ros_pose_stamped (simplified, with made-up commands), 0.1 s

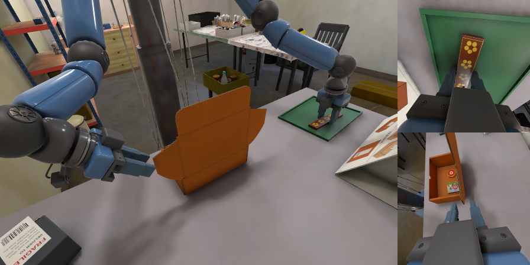R 568 -274 191, -2 67 -74, 100 1 -1, 30. L 572 456 23, 0 17 -98, -100 1 0, 39. Base. Camera 891 -288 495, -71 34 -61, 49 87 -9
right_pose: {position: {x: 0.5679, y: -0.2737, z: 0.1907}, orientation: {x: -0.657, y: -0.663, z: -0.248, w: 0.260}}
right_gripper: {position: 0.0300}
left_pose: {position: {x: 0.5721, y: 0.4563, z: 0.0231}, orientation: {x: -0.700, y: 0.709, z: 0.063, w: 0.061}}
left_gripper: {position: 0.0387}
base: {forward: 0.0000, left: 0.0000, turn_left: 0.000}

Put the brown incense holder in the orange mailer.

right_pose: {position: {x: 0.5680, y: -0.2736, z: 0.1907}, orientation: {x: -0.657, y: -0.663, z: -0.248, w: 0.260}}
left_pose: {position: {x: 0.5723, y: 0.4564, z: 0.0231}, orientation: {x: -0.700, y: 0.709, z: 0.063, w: 0.061}}
left_gripper: {position: 0.0358}
base: {forward: -0.0002, left: 0.0001, turn_left: 0.000}
